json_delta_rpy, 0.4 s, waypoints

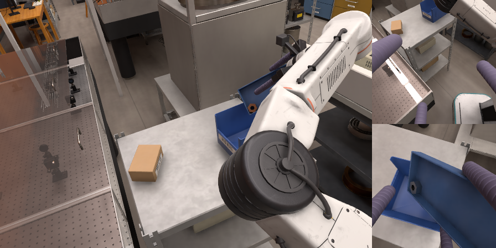R 432 -767 224, 61 -31 -73, 19 -84 51, 105. L 425 50 401, 8 -85 -51, -98 -17 14, 116. Camera 358 -75 642, 38 -69 -62, -91 -39 -13

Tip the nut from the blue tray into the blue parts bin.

{"right": {"position": {"x": 3.5, "y": 1.4, "z": -4.0}, "rotation": {"roll": -13.9, "pitch": 0.4, "yaw": 9.6}, "grip": 0.79}, "left": {"position": {"x": -0.7, "y": 1.0, "z": 0.2}, "rotation": {"roll": -0.1, "pitch": -0.1, "yaw": 0.0}}}
